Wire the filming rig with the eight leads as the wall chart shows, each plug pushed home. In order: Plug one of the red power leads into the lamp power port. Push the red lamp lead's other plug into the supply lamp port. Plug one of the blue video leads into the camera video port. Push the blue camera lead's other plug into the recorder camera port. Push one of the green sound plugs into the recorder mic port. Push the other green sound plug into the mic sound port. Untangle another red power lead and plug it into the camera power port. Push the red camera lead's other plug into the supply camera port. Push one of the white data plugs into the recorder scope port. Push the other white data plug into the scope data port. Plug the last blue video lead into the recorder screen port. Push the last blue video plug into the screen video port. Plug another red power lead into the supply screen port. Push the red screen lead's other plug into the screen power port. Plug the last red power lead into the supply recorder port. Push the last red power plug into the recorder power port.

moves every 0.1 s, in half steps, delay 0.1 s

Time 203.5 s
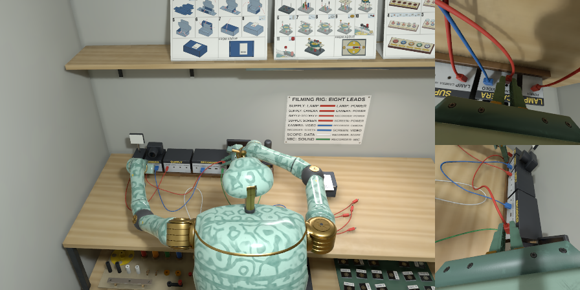C535 R490777620432560542490436576011e585749552 L392802640503569572401492512011e407785533

hold
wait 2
L498494501500498500500
L497492506
L499492512
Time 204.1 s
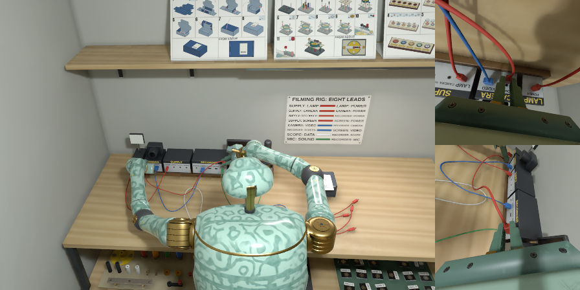C535 R490777620432560542490436576011e585749552 L392802640503569572401492512011e408784533

L502494517
L502496517
L502496512501498502500
L501496506
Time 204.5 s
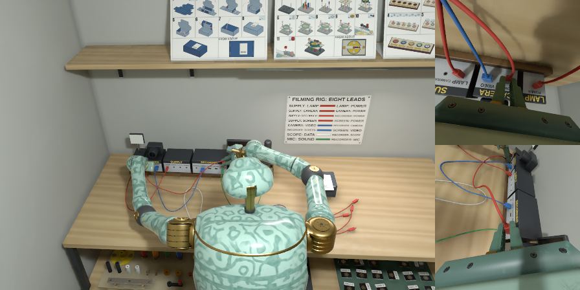C535 R490777620432560542490436576011e585749552 L391801643503570572401493511011e409782537

hold
hold
L500496504
L502496508
L502496512
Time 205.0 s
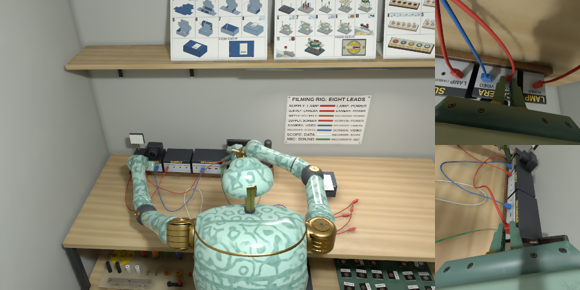C535 R490777620432560542490436576011e585749552 L391801644502570571401492511011e410781537

L502496512
hold
L501496511
hold
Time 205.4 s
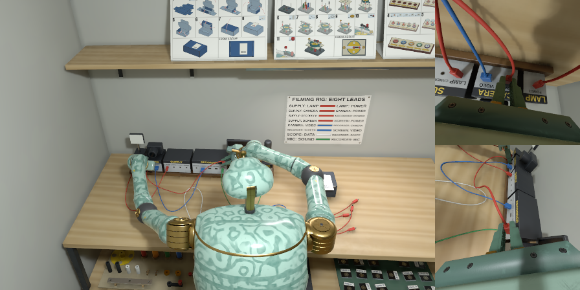C535 R490777620432560542490436576011e585749552 L391801644502571571401492511011e411780538

L502496512
hold
hold
hold
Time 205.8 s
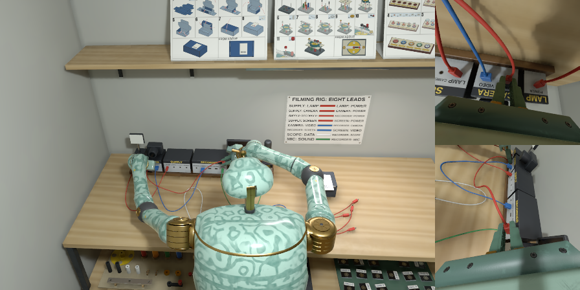C535 R490777620432560542490436576011e585749552 L391801645502570571401492511011e411780539

hold
L499498498502500499500
L501496497
L501496497
hold
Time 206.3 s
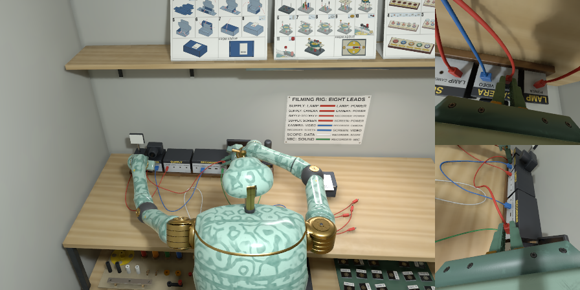C535 R490777620432560542490436576011e585749552 L392801645502570571401492511011e411780539

hold
L501496497
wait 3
L501496497
L500496500
hold
L500496500
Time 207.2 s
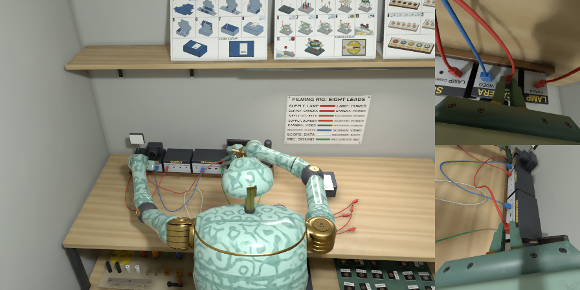C535 R490777620432560542490436576011e585749552 L391801645502570571401492511011e411780539

hold
hold
L500496500503500501510
L500496500503500501507
hold
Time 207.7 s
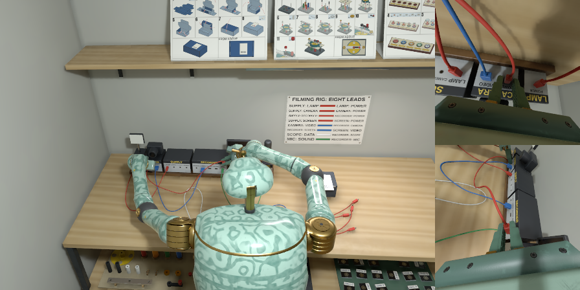C535 R490777620432560542490436576011e585749552 L391801646502569572401492511021e411780539

hold
L500492491
R500498500 L499478478
R503492510504502500500 L511456462497500499500
R508484528512506498500 L535430447493500499500
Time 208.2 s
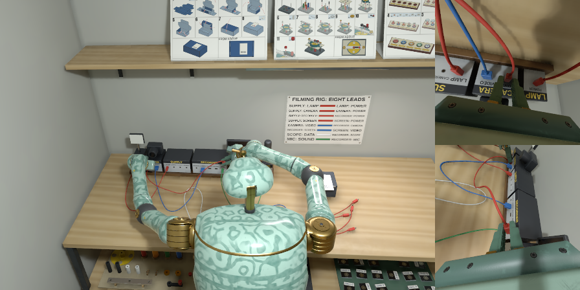C535 R490777620432560541490436576011e585749552 L392799644502569572401492511018e410781537

R511480537516508496500 L568420452485502501500
R510482536514508497500 L599426474479502502500
R508486532512508498500 L622436494474502503500
R509486529510506497500 L627438500471500502500
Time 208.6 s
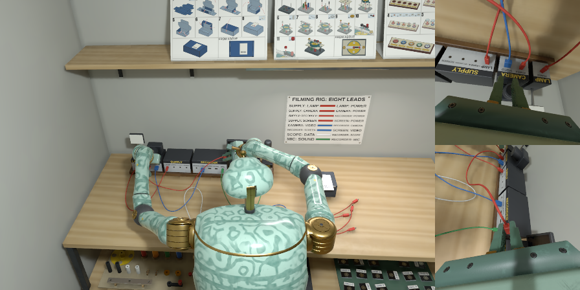C535 R492774627435557550492430571011e583748553 L405785635501575566401492511018e409779537

R508486523510506497500 L623440500474500503500
R506486520511506499500 L611444500479502502500
R504490516508504498500 L586458499483502502500
R501492511 L557470501488500502500
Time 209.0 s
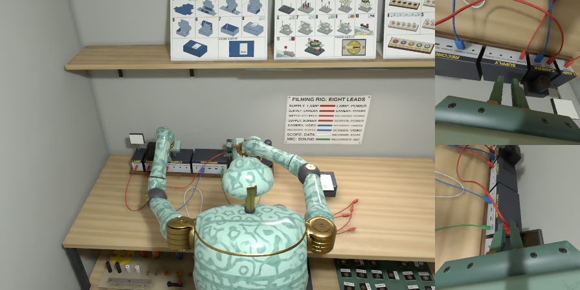C535 R493771632438554557494425566011e582747553 L429773636500586552401492513018e422769550

R501496506502502499500 L530484500494500501500
L512492498
hold
R501498497
